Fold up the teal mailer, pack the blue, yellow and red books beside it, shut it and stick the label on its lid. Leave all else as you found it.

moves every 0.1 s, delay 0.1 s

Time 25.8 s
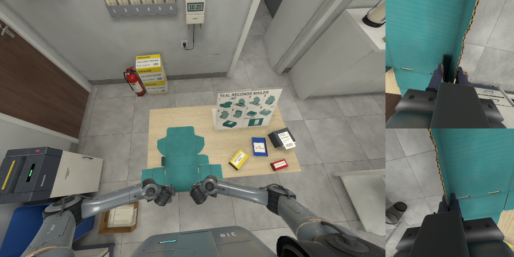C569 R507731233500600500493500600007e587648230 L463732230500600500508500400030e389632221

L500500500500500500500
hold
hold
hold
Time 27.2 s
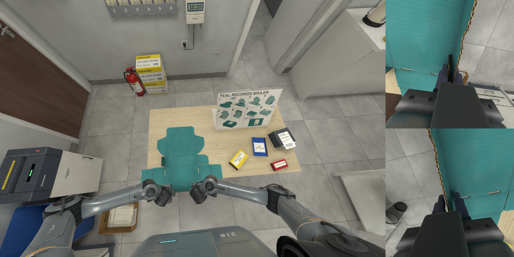C569 R508730233500600500493500600026e588648229 L463731230500600501508501400014e389632221

R540488502
R550490503
R550494503
R549497503
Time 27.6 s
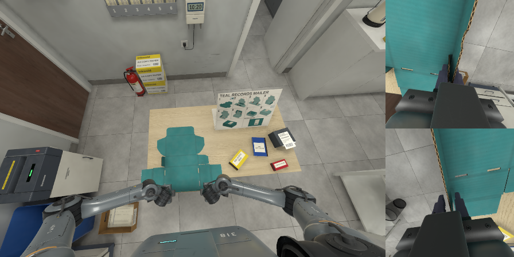C569 R529727234500600500493500600026e606640229 L463731230500600501508501400014e389632221

R545498498499500500474
R527499483
R504500471
R480500480
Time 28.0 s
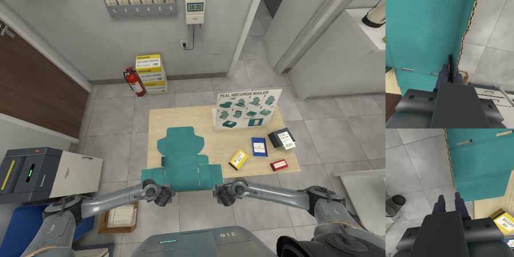C569 R539726227500600500493501600026e617632228 L463731231500600501508501400014e389632221

R467500501
R472501526
R482500541
R480500539e470516506
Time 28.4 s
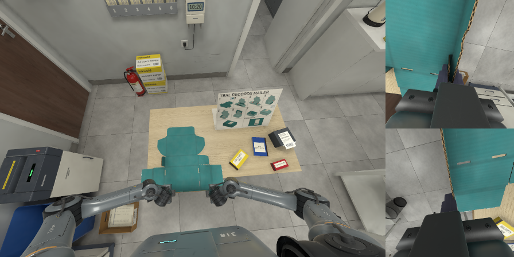C569 R527726238500600500493500600000e606640226 L463731231500600501508501400014e389632221

R469500530
R462500524
R462500518
R466499501
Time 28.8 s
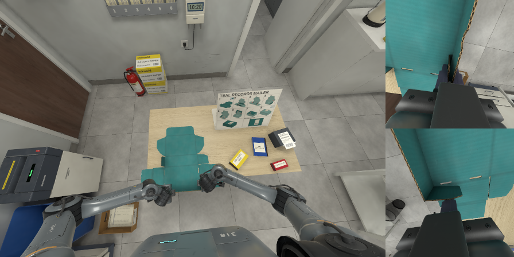C569 R511726247500600499493501600000e589647229 L463732231500600501508501400014e389632221

R470499483
R478500472
R487500473
R495500484
